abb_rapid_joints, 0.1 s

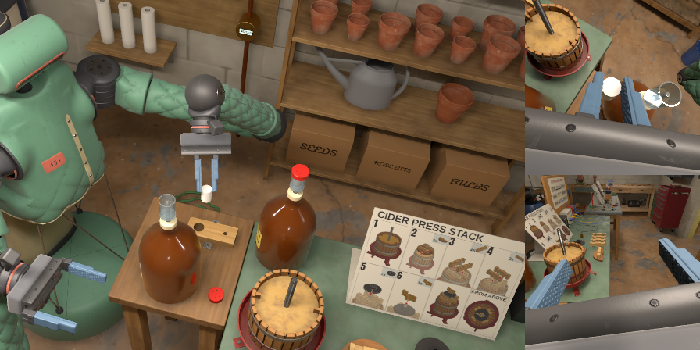R joints 44 30 17 139 -130 95 -2, 621 -380 401, 96 28 -8, 30 -92 24, 110. L joints 81 24 -39 120 -103 98 31, 650 -23 394, 43 -57 -70, -80 -60 0, 23. Torso joints 450. Camera 1038 -637 1294, -25 60 -76, 86 49 11
T_ROB_R: MoveAbsJ [43.9,29.8,17.3,139.2,-129.9,94.8,-1.6], vmax, fine, tool0;
T_ROB_R: g_MoveTo 110.0;
T_ROB_L: MoveAbsJ [80.5,24.4,-38.8,119.8,-102.6,98.2,30.6], vmax, fine, tool0;
T_ROB_L: g_MoveTo 22.8;
Set_torso [450.4];

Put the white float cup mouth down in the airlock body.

T_ROB_R: MoveAbsJ [44.0,29.9,17.2,139.1,-129.8,94.9,-1.5], vmax, fine, tool0;
T_ROB_L: MoveAbsJ [84.0,24.3,-39.4,118.4,-100.5,98.1,31.9], vmax, fine, tool0;
T_ROB_L: g_MoveTo 0.0;
Set_torso [449.0];
